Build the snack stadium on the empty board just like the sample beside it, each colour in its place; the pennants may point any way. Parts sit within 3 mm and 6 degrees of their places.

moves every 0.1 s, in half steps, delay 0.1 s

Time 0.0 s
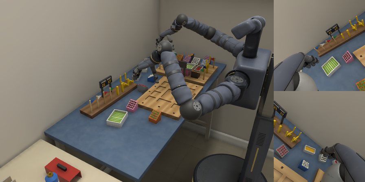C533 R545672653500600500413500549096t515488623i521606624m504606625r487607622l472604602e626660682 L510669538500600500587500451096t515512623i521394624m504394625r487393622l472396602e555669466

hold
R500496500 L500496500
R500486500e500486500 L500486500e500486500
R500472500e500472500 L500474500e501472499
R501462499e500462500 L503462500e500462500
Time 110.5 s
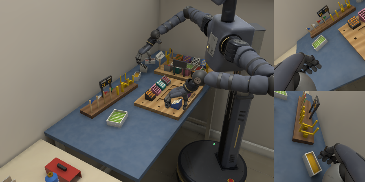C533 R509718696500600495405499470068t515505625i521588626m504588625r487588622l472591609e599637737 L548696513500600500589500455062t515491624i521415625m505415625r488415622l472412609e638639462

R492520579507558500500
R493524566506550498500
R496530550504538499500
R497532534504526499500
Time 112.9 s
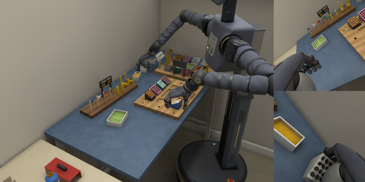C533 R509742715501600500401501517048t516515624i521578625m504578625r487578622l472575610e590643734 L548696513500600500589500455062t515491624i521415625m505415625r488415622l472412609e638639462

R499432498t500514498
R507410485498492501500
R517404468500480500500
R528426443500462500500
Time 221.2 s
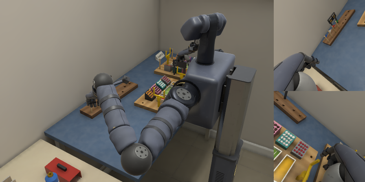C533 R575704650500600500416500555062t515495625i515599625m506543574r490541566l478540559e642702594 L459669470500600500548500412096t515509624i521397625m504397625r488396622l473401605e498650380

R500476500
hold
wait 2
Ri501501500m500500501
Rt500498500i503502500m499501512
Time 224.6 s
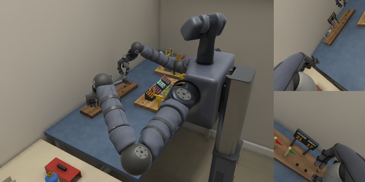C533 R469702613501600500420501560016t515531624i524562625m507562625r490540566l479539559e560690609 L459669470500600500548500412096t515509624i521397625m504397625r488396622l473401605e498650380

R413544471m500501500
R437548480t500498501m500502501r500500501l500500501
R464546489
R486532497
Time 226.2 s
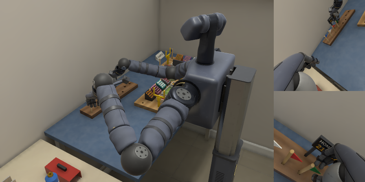C533 R454722607499600500421500561018t515531624i524563625m506563625r490540566l479539560e552695599 L459669470500600500548500412096t515509624i521397625m504397625r488396622l473401605e498650380

hold
Rt500505500i500497500m500496500
Rt500506500i500496500m500495500
Rm500495500
Rt500505500i500496500m500495500
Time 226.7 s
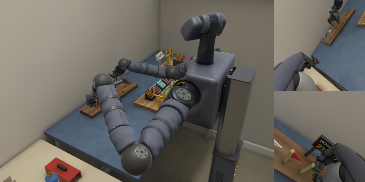C533 R454722607499600500421500561010t515535625i524560625m506560625r490540566l479539560e552695599 L459669470500600500548500412096t515509624i521397625m504397625r488396622l473401605e498650380

Rt500505500i500496500m500495500
Ri500496500m500495500
Rt500505500i500496500m500494500
Ri500496500
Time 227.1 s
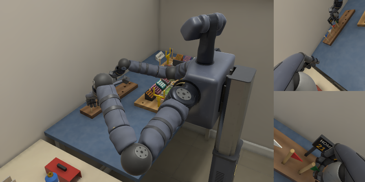C533 R454722607499600500421500561000t515540625i524556625m507554626r490540566l479539560e552695599 L459669470500600500548500412096t515509624i521397625m504397625r488396622l473401605e498650380

Rt500501499i500495500m500499499
Rt500510497i499497499m499496498r500500499l500500499
Rt501518493i498495497m499493496r500500497l500500497
Rt503525490i498493496m499489494l501500497
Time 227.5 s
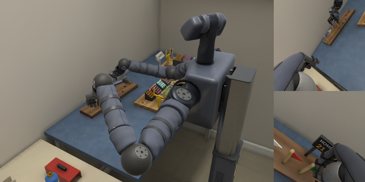C533 R454722607499600500421500561000t515541625i524554625m506553626r490540565l478539559e552695599 L459669470500600500548500412096t515509624i521397625m504397625r488396622l473401605e498650380

Rt503522490i498491496r500500497
Ri498490496m499488494r500500497l501501497
Rt502521491
Rr500500497
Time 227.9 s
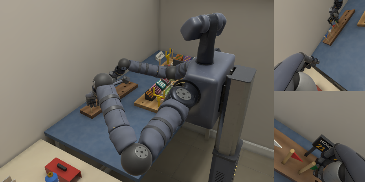C533 R454722607499600500421500561000t516542624i523555625m507553626r490540561l479540555e552695599 L459669470500600500548500412096t515509624i521397625m504397625r488396622l473401605e498650380

Rr500500497l500500498
hold
Rr500501497l500500498
R500496500
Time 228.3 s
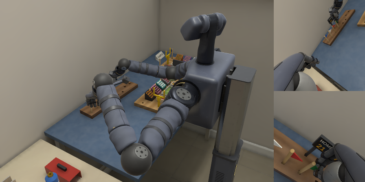C533 R454722607499600500421500561000t516542624i523555625m507552626r490540559l479540553e552695599 L459669470500600500548500412096t515509624i521397625m504397625r488396622l473401605e498650380

R500478500
R503458499r500501499l500501499
R518448496500498500500e506484519
R539450493e522490527
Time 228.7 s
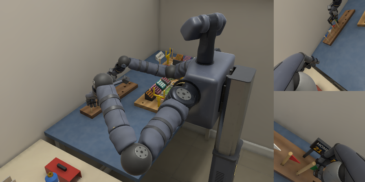C533 R456715607499600500420499560000t516542624i523554625m507552626r490541557l478541552e552693601 L459669470500600500548500412096t515509624i521397625m504397625r488396622l473401605e498650380

R569460486502498501500r499501499l500501499
R592472480501496503500
R606482477501496503500
R611490474501496503500
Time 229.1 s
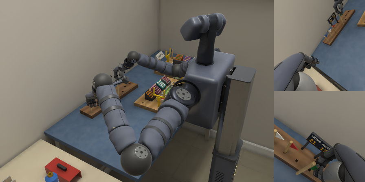C533 R474708603497600502419497558000t516542624i523554625m507552626r490542556l478542551e565696607 L459669470500600500548500412096t515509624i521397625m504397625r488396622l473401605e498650380

R613498475501494503500
R611506474502494501500
R600514476502496501500
R586520480e584504513
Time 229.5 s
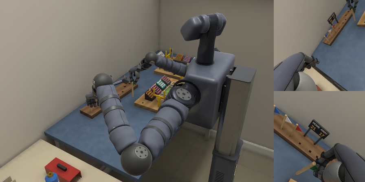C533 R497709597495600503417494555000t516542624i523554625m507552626r490542556l478542551e585700611 L459669470500600500548500412096t515509624i521397625m504397625r488396622l473401605e498650380

R562528486500498500500e572502507
R539530493500498500500
R517520495500498500500
hold
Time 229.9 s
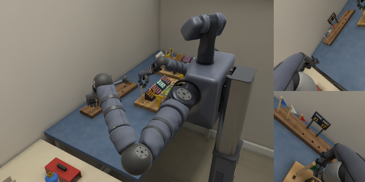C533 R507714595494600504416493554000t516542624i523554625m507552626r490542556l478542551e597701612 L459669470500600500548500412096t515509624i521397625m504397625r488396622l473401605e498650380

R500502500
hold
hold
R501504498501500498500
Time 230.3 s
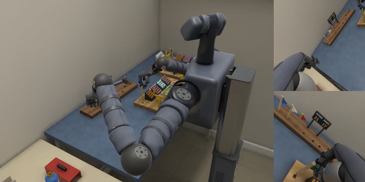C533 R507714595494600504416493554000t516542624i523554625m507552626r490542556l478542551e598701612 L459669470500600500548500412096t515509624i521397625m504397625r488396622l473401605e498650380

R501510496
R504514495503500499500
R504512495503500499500
R503506499
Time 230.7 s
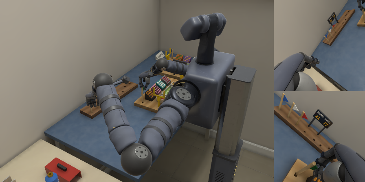C533 R508717594495600505416493554000t516542624i523554625m507552626r490542556l478542551e598702611 L459669470500600500548500412096t515509624i521397625m504397625r488396622l473401605e498650380

hold
R500500500
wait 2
R500500500
R500502500499500497500i498491496m498488493r500501499
R500504500
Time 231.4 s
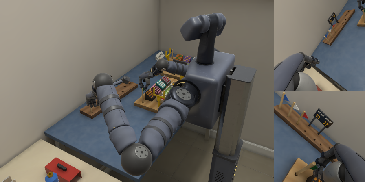C533 R508717594496600505416494554000t516542624i523554625m507552626r490542556l478542551e598702611 L459669470500600500548500412096t515509624i521397625m504397625r488396622l473401605e498650380

R498506499
R500508500
R500510500
R502510501
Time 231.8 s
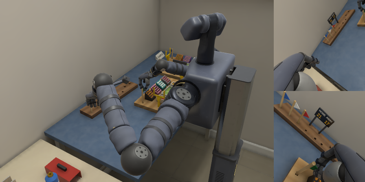C533 R508719594497600505416495554000t516542624i523554625m509552625r490543556l478542551e598702611 L459669470500600500548500412096t515509624i521397625m504397625r488396622l473401605e498650380

R502510501
R500512500
R500512500
R500510500
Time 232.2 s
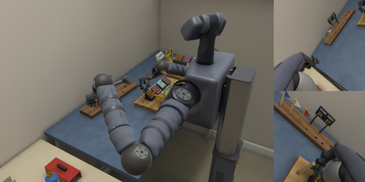C533 R508722594497600505416495554000t516542624i523554625m509552625r490543556l478542551e599703610 L459669470500600500548500412096t515509624i521397625m504397625r488396622l473401605e498650380

R502506501t501521491i499492497m496487493
hold
R500500500
Rm499488493
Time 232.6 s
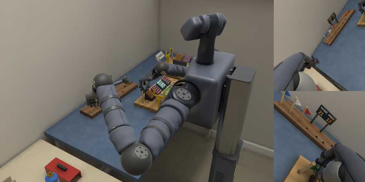C533 R508722594497600505416495554000t516542624i524554625m506552625r490543556l478542551e600703610 L459669470500600500548500412096t515509624i521397625m504397625r488396622l473401605e498650380

Rt501519493i498494498m500490495
Rt500515494i499495498m500492495
Rt500512496i499496499m499493496
Rt500510497i500496499
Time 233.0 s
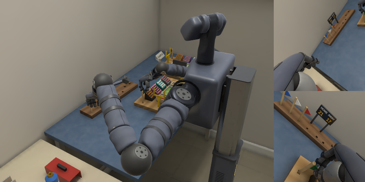C533 R508722594497600505416495554000t516542624i524555625m507552625r490543556l478542551e600703610 L459669470500600500548500412096t515509624i521397625m504397625r488396622l473401605e498650380

Rt500508497i499497499m499495497
Rt500503499i500499499m500498499
Rt500500499i500501500m501501500
Rt500498500i500502500m501502500
Rt500497500i500503500m501503500
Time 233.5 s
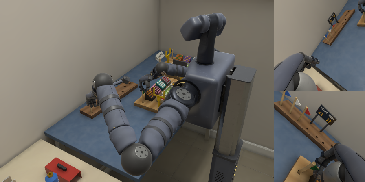C533 R508722594497600505416495554001t516540625i524556625m507554626r490543556l478542551e600703610 L459669470500600500548500412096t515509624i521397625m504397625r488396622l473401605e498650380

Rt500496500i500504500m500504500
Rt500492500i500507500m500508500r500499502l500499501
Ri500504500r500498506l501498505
Rr500499504l500498504
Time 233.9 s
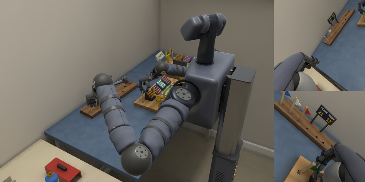C533 R508722594497600505416495554014t516533625i524562625m507561625r490542558l478541552e600703610 L459669470500600500548500412096t515509624i521397625m504397625r488396622l473401605e498650380

Rr500499507l501498506
hold
Rt499499500r500499505l501500504
Rr500500502l501500502
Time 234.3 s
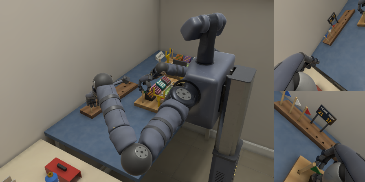C533 R508722594497600505416495554017t516531625i524562625m507563626r490540564l479539558e600703610 L459669470500600500548500412096t515509624i521397625m504397625r488396622l473401605e498650380

Rr500500502l500500501
hold
hold
hold
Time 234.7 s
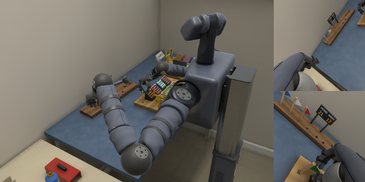C533 R508722594497600505416495554017t515531625i524562625m507563626r490540566l478539559e600703610 L459669470500600500548500412096t515509624i521397625m504397625r488396622l473401605e498650380

hold
hold
hold
hold
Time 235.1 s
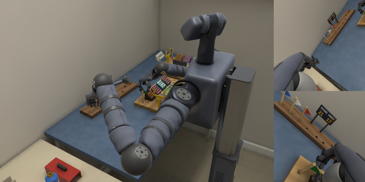C533 R508722594497600505416495554017t515531625i524562625m507563626r490540566l478539559e600703610 L459669470500600500548500412096t515509624i521397625m504397625r488396622l473401605e498650380

R494466500
R482432498i500501500
R441432492500502500500
R403450486498504499500
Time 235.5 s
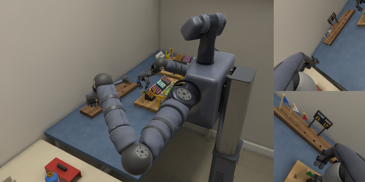C533 R502712594496600504416495554018t515530625i524563625m507563626r490540566l478539559e589702611 L459669470500600500548500412096t515509624i521397625m504397625r488396622l473401605e498650380

R379464482497504497500
R373476480497504497500
R373486480498504499500e386472463
R373494480500504500500e396466458
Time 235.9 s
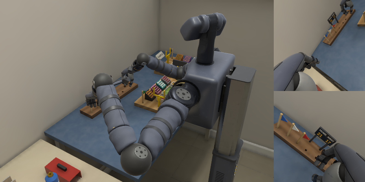C533 R471706589499600502418498557018t515531625i524563625m507563626r490540566l478539559e560697603 L459669470500600500548500412096t515509624i521397625m504397625r488396622l473401605e498650380

R373500482497506501500e401462452
R373506482497506501500
R383514483
R397522486499502502500
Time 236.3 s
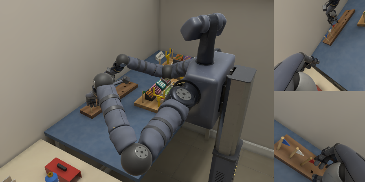C533 R448707585500600501420500560018t515531625i524563625m507563626r490540566l478539559e540688592 L459669470500600500548500412096t515509624i521397625m504397625r488396622l473401605e498650380

R424530492499504502500
R453534496
R477526498
R493510502499500502500
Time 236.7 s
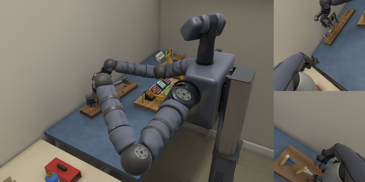C533 R436713583500600500421500561018t515530625i524563625m507563626r490540566l478539559e532685584 L459669470500600500548500412096t515509624i521397625m504397625r488396622l473401605e498650380

hold
hold
R502516501
R504530501
